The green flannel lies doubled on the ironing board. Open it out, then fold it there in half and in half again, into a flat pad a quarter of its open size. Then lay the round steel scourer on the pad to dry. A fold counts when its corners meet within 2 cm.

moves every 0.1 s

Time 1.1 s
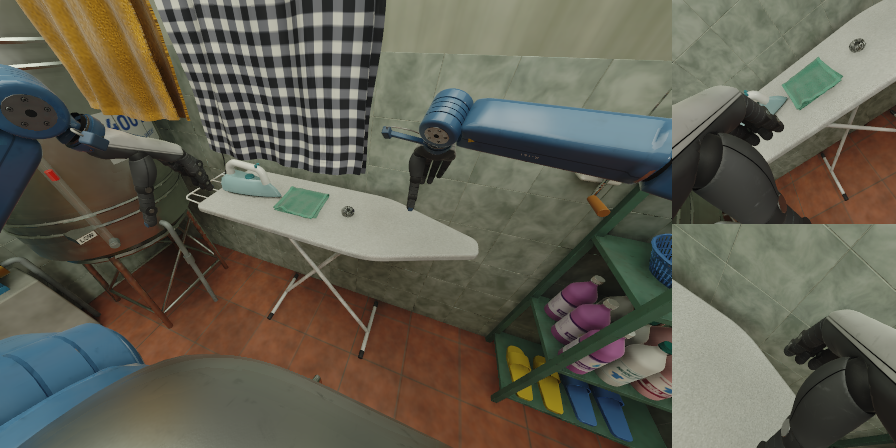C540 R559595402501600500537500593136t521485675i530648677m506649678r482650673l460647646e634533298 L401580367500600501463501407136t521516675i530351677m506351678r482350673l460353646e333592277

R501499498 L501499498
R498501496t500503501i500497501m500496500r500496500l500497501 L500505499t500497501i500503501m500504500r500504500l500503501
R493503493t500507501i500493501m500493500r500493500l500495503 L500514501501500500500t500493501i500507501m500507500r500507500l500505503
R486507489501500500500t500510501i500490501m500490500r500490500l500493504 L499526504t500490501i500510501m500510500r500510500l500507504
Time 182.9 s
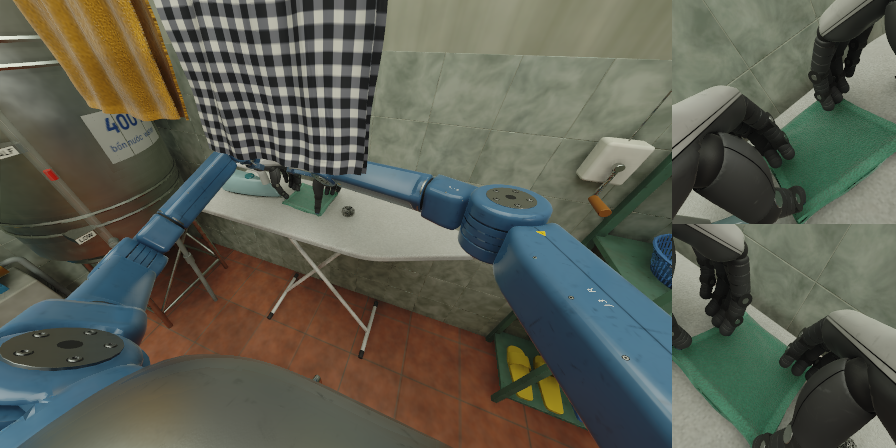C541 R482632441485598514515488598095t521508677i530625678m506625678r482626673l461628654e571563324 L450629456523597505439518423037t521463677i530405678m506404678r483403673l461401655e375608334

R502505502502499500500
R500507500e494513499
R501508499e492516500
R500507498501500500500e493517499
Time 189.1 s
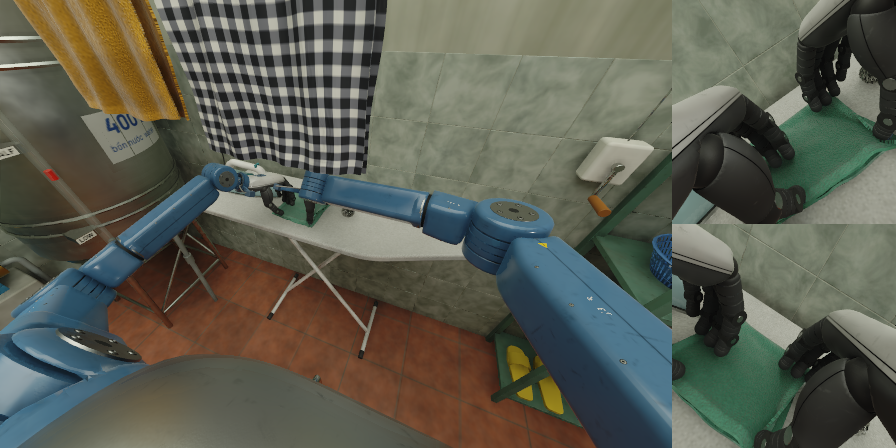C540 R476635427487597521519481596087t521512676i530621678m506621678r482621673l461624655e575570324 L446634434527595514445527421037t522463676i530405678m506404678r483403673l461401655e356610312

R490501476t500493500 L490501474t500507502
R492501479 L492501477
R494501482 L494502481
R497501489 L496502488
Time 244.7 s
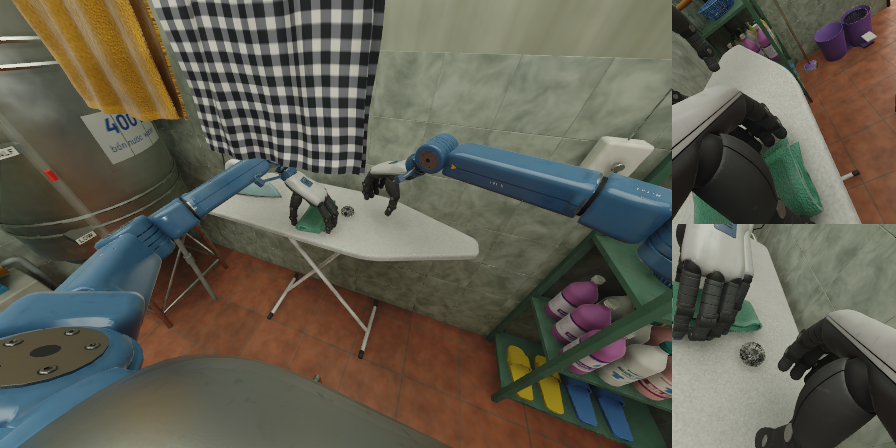C540 R536618416494599508442490581080t521516677i530617678m506617678r482618673l461621655e630554303 L475636410500600496404501527114t521502677i530366678m506366678r482365673l461365652e379598343

Li500504500m500505500r500504500l500502501
L500499498500501500500t500497499i500504500m500504500r500504500l500502501
Li500504500m500504500r500504500l500503501
L500498498501501500500t500497500m500503500r500504500l500503501
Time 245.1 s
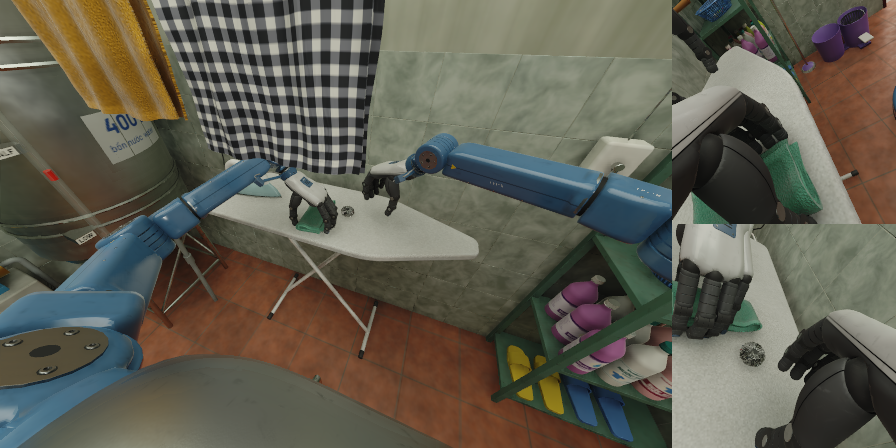C540 R536618416494599508442490581080t521516677i530617678m506617678r482618673l461621655e630554303 L475637410500600496404501528106t522498676i530371678m506370678r483370673l461368653e379598343

Li500501500m500501500r500504500l500503501
L501499498500501500500t500495501i500502500m500502500r500506500l500505502
L501499498m500501500
hold
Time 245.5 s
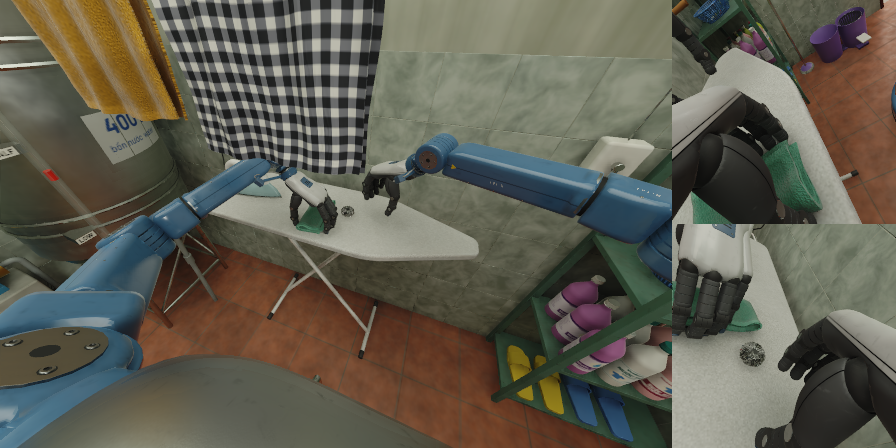C540 R536618416494599508442490581080t521516677i530617678m506617678r482618673l461621655e630554303 L475637410500600496404501529100t522494677i530373678m506372678r483376673l461373655e379598343

L500498499i500501500m500501500r500502500
Li500501500l500501500
Lt500499500
Ll500499500
L499499499t500500499r500499500
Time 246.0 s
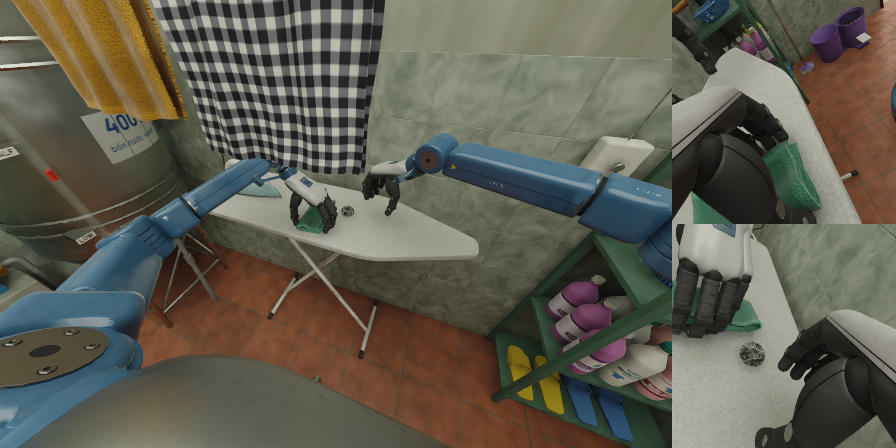C540 R536618416494599508442490581080t521516677i530617678m506617678r482618673l461621655e630554303 L475636410500600496404501529098t522493677i530374678m506373678r483377673l461373655e379598343

L497499499t500503499i500498500m500498500r500495500l500496499
L496498498t500506499i500495500m500496500r500491500l500493498
L496498498t500502500i500498500m500499500r500495500l500496499
L497498499t500504500i500496500m500497500r500495500l500496498
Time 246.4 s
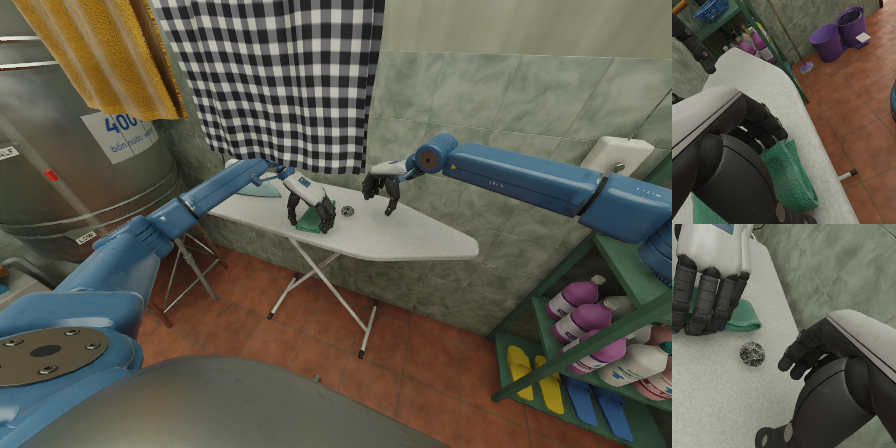C540 R536618416494599508442490581080t521516677i530617678m506617678r482618673l461621655e630554303 L473636410500600496404501529105t521497676i530370678m506370678r483370673l461368653e378597343

L498499499t500504500i500496500m500496500r500496500l500496498
hold
Lt500501500i500499500m500499500r500499500l500500501
L502498498t500503500i500498500m500497500r500497500l499498499
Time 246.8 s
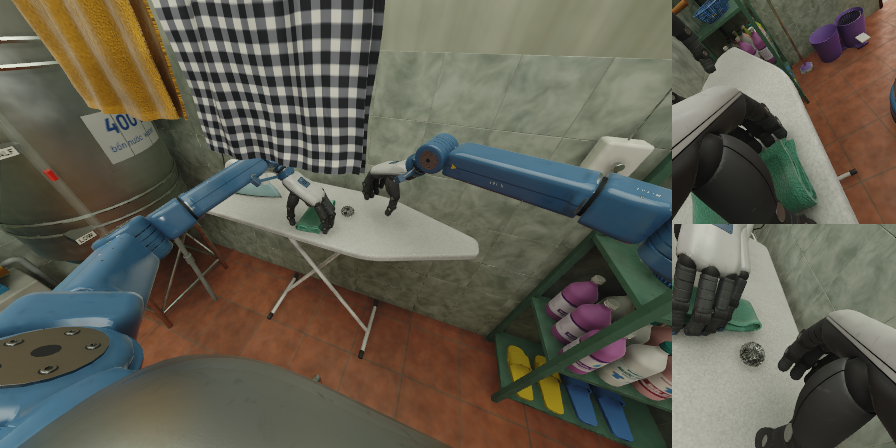C540 R536618416494599508442490581080t521516677i530617678m506617678r482618673l461621655e630554303 L473637410500600496404501529112t521500676i530367678m506367678r482366673l461365652e378597342

L503497498t500501500i500499500m500499500r500499500l500499500
L502495498t500504500i500496500m500495500r500495500l500496498
L501493498t500503500i500496500
L501486499
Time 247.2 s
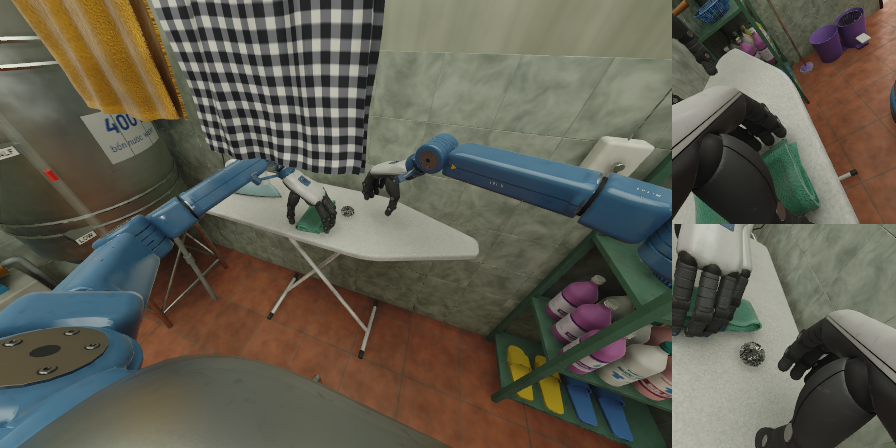C540 R536618416494599508442490581080t521516677i530617678m506617678r482618673l461621655e630554303 L473635410499600496404501529121t521504676i530362678m505362678r482361673l461362650e378597343

L500479499l499498499
L493473501500497499500
L484471504501494497500
L473473507501491495500l500501501e479488489
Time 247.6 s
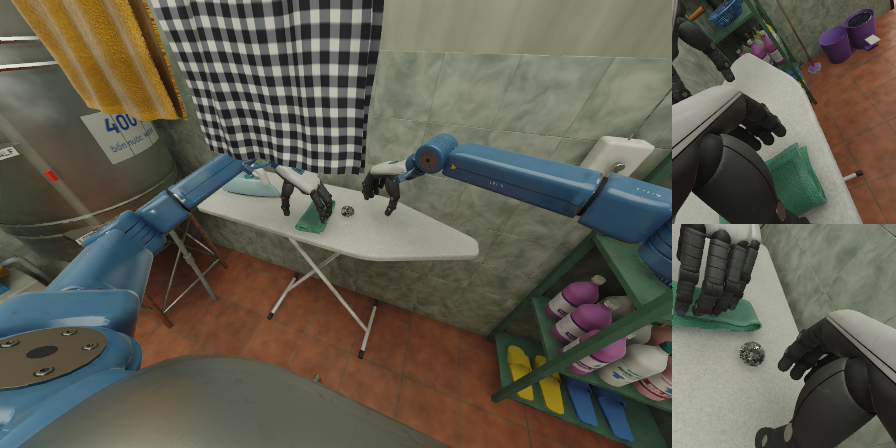C541 R535618416494599508442490581080t521516677i530617678m506617678r482618673l461621655e629554303 L470625411502600497403502525122t521505676i530362678m505362678r482361673l460360650e375593342

L468478508501489494500e475488485
L472484508501490495500l500501500e479491486
L481490505500493496500
L492495502l500499500
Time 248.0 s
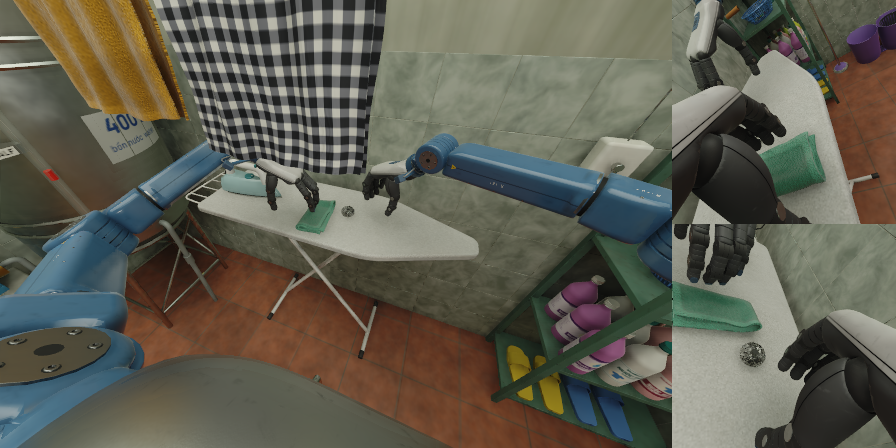C540 R536618416494599508442490581080t521516677i530617678m506617678r482618673l461621655e630554303 L459618415510599498401510511122t521505676i530362678m505362678r482361673l460362650e365589336

L498497500500499500500l501502501
Ll501502501
Ll500499500
Ll500499500
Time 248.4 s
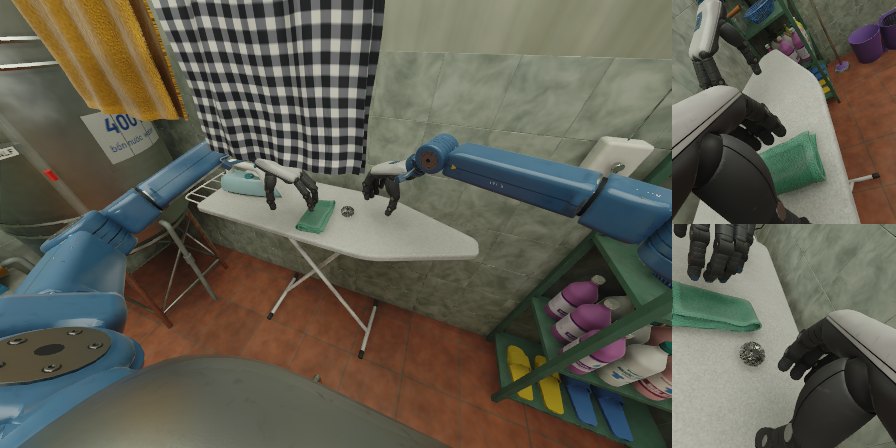C540 R536618416494599508442490581080t521516677i530617678m506617678r482618673l461621655e630554303 L458618415510599498401510511122t521505676i530362678m505362678r482361673l461361650e364588335

Ll499498500
L503503497501501501500
L507510496501501502500
L510517496501502503500
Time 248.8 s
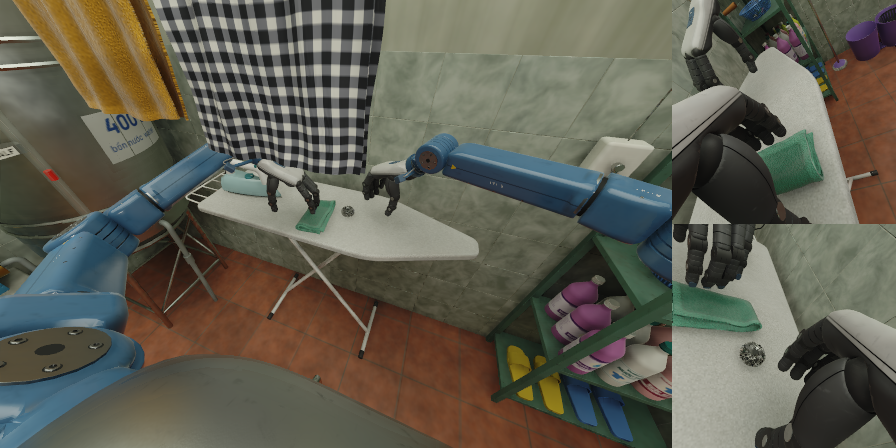C540 R536618416494599508442490581080t521516677i530617678m506617678r482618673l461621655e630554303 L459620414509600499401509512122t521505676i530362678m505362678r482361673l460361650e365589336

L512522495501503504500l501501501
L511522495501503504500l501500500
L508518496500502503500
L503513498l500499500
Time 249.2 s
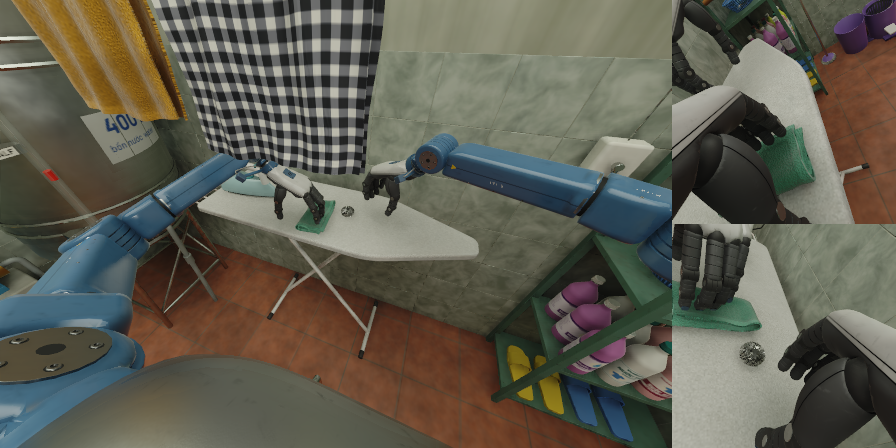C541 R536618416494599508442490581080t521516677i530617678m506617678r482618673l461621655e630554303 L463630413503600499401503516122t521505676i530362678m505362678r482361673l461361650e368593337

L501511498
L501508497
L502503496
L502500496
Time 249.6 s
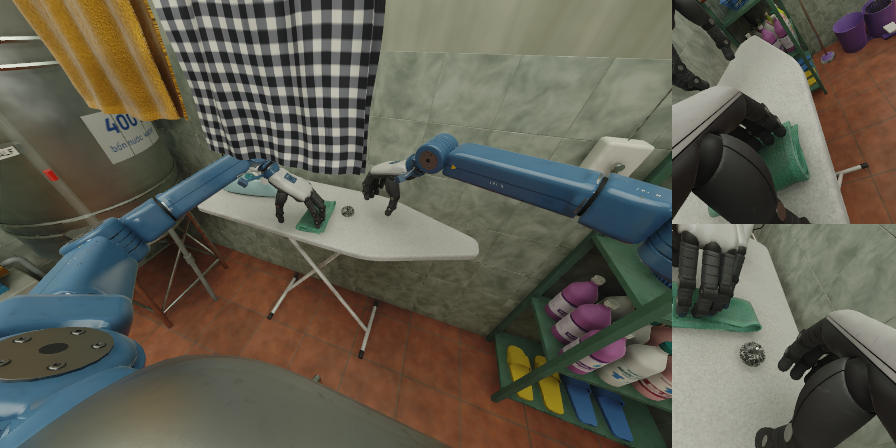C540 R536618416494599508442490581080t521516677i530617678m506617678r482618673l461621655e630554303 L464633413503600499401503516122t521505676i530362678m505362678r482361673l461362651e368594336

L503499496
hold
L501501498
hold
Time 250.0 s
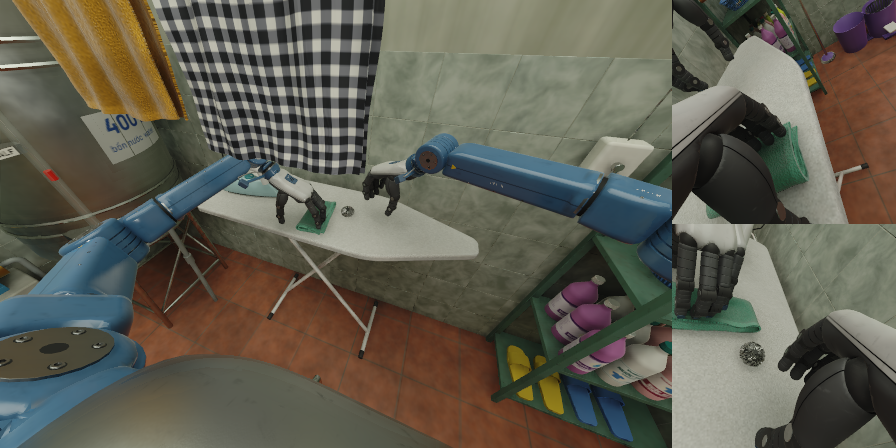C540 R536618416494599508442490581080t521516677i530617678m506617678r482618673l461621655e630554303 L464634412503600499401503516122t521505676i530362678m505362678r482361673l461362651e368594336

Li499501500
L501495498
L501488498m501500500
L499480499
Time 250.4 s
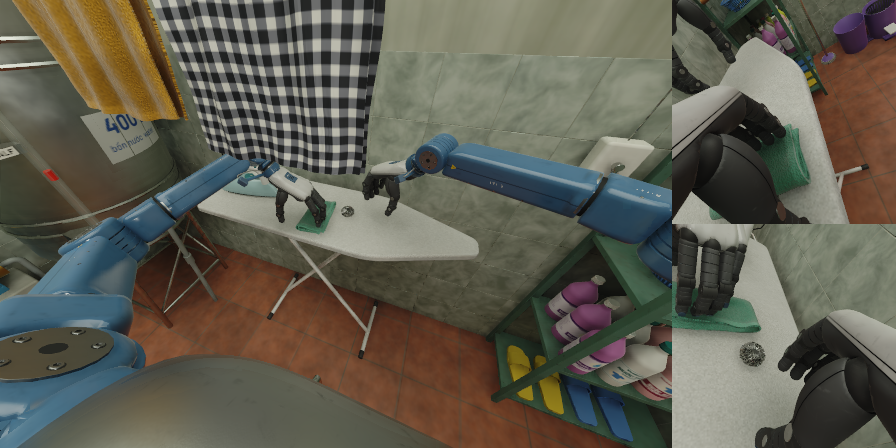C540 R536618416494599508442490581080t521516677i530617678m506617678r482618673l461621655e630554303 L464631412503600499401503516121t521505676i529363678m506362678r482361673l461362651e368594336

L496475501i501500500
L491473503500499498500
L484473506500497496500m499500500
L481476507499497496500i500499500e493490498
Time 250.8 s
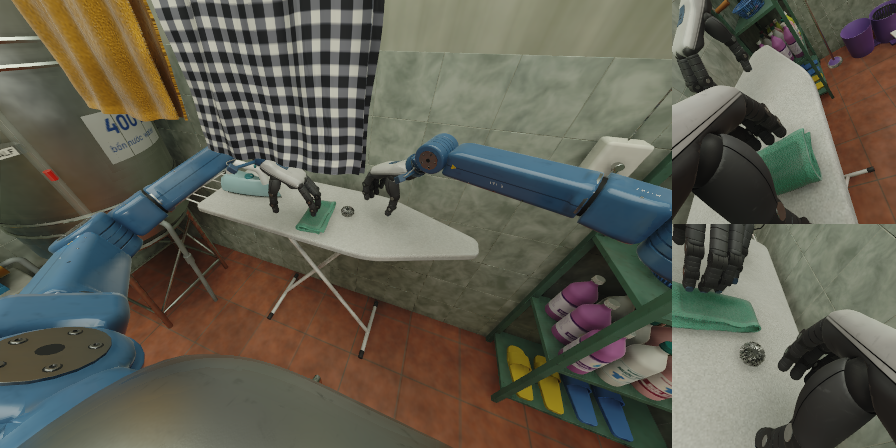C540 R536618416494599508442490581080t521516677i530617678m506617678r482618673l461621655e630554303 L459620414507600499401507513121t521505676i530363678m506362678r482361673l461362651e366590336

L485482506499497496500
L491488504
hold
hold
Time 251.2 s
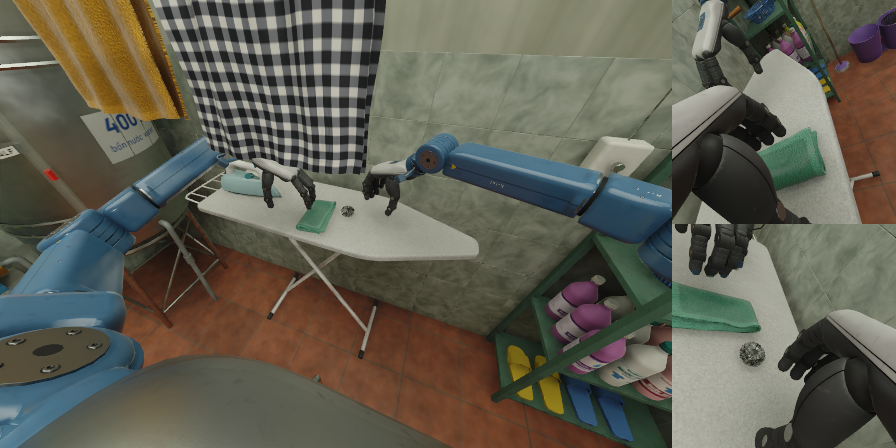C540 R536618416494599508442490581080t521516677i530617678m506617678r482618673l461621655e630554303 L456616416510599499401510511122t521505676i530362678m505362678r482361673l461362651e364587335

L501499498
hold
R497499500500502500500 L495498499
R493501503499505500500 L487497501500499500500
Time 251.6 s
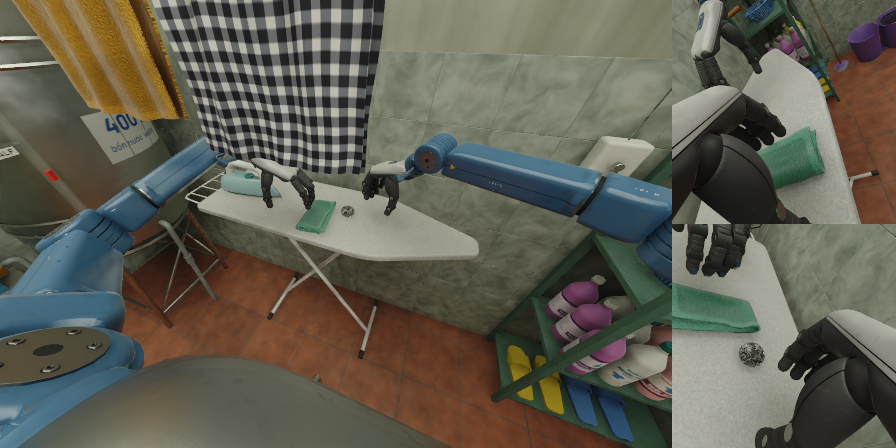C540 R535618417494600508444490582080t521516677i530617678m506617678r482618673l461621655e629554303 L455616416510600499401510511122t521505676i530362678m505362678r482361673l461362651e363587335

R486503507499509499500 L476496504500498500500
R479504511498514499500 L464495507500498500500
R474505514498517499500 L456494508500498500500
R473507515498518499500 L452494509500497500500
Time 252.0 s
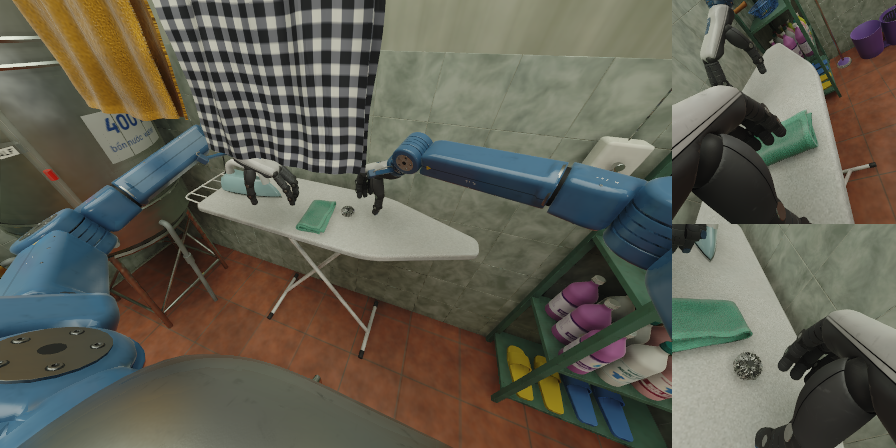C540 R526620422496600505463494593080t521516677i530617678m506617678r482618673l461621655e620551309 L439614419510599499401510508122t521505676i530362678m505362678r482361673l461362651e359584331

R472507515498518499500 L453494509500497500500
R473507515498518498500 L453494509500497501500
R473506516498518498500 L454493509500497501500e495490497
R474506515498518498500e449506519 L456493508500497501500
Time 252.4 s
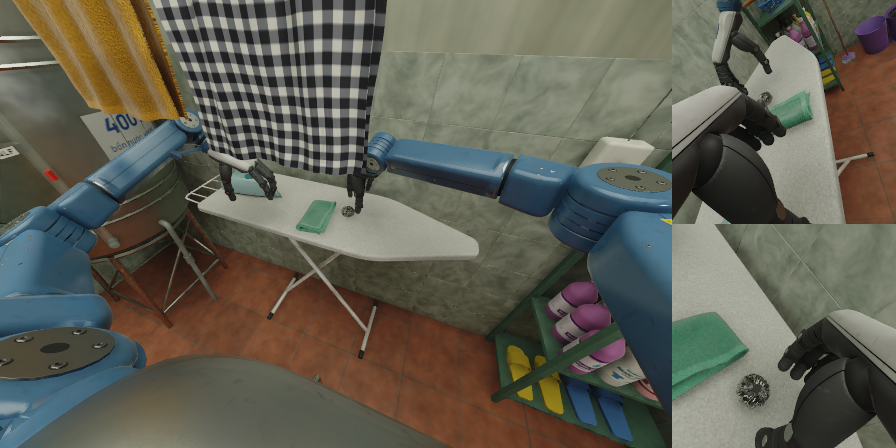C541 R516624428498600501486498599080t521516677i530617678m506617678r482618673l461621655e602550318 L421613423511599500401511504122t521505676i530362678m505362678r482361673l461362651e354579327

R478505512499515499500e457516515 L463494506500498501500
R485504508500510499500e467518510 L474496504500498502500
R492502504501506499500e478512506 L487496502
L496497500
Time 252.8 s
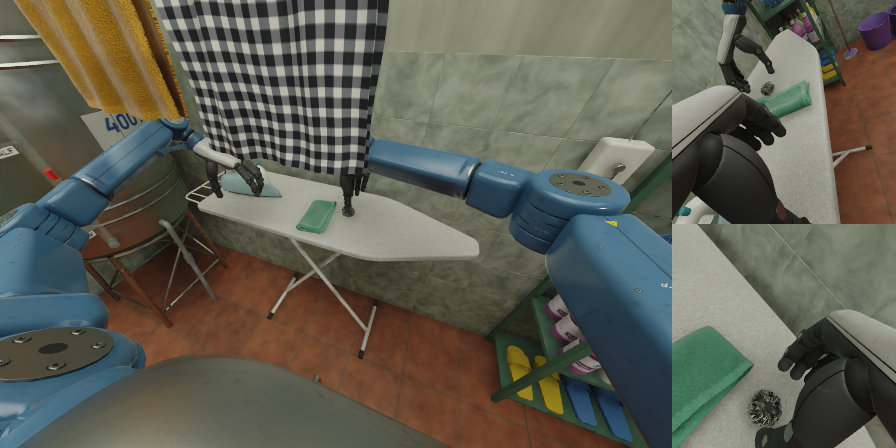C541 R509626432500600500502500600080t521516677i530617678m506617678r482618673l461621655e590555322 L409612425510599500401510501122t521505676i530362678m505362678r482361673l461362651e352577325

hold
R501499498500500500500
L501499498
hold
